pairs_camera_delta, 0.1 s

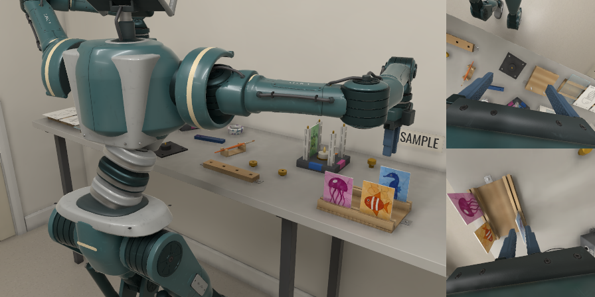R 434 3 1120, 1 93 36, 70 -27 67, 19. L -272 -249 1451, 1 93 35, -87 -16 47, 110. Base. Camera 562, -1 -94 -35

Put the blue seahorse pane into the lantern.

R: position x=+10 y=+22 z=-15 rotation rx=-0.6 ry=-4.2 rz=-1.6 | L: position x=+0 y=+0 z=+0
